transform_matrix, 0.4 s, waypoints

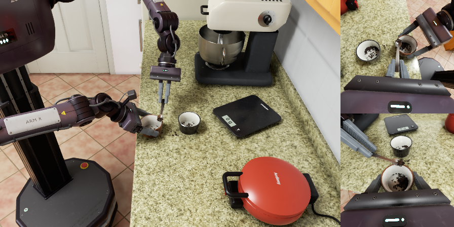R 452 226 35, 43 66 -62, 84 -54 0, 83. L 432 315 82, 35 -54 -77, -84 -54 0, 11. Camera 962 -299 762, -46 57 -68, 77 64 2
right matrix: 0.334 0.840 0.428 0.452 0.517 -0.543 0.662 0.226 0.788 0.000 -0.616 0.035; gripper: 0.083
left matrix: 0.418 -0.839 0.347 0.432 -0.641 -0.543 -0.542 0.315 0.644 0.004 -0.765 0.082; gripper: 0.011

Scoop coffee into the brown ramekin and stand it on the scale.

right matrix: 0.334 0.840 0.428 0.452 0.516 -0.543 0.663 0.226 0.789 0.000 -0.614 0.035; gripper: 0.070
left matrix: 0.553 -0.811 0.191 0.420 -0.671 -0.570 -0.474 0.296 0.493 0.134 -0.860 0.091; gripper: 0.000
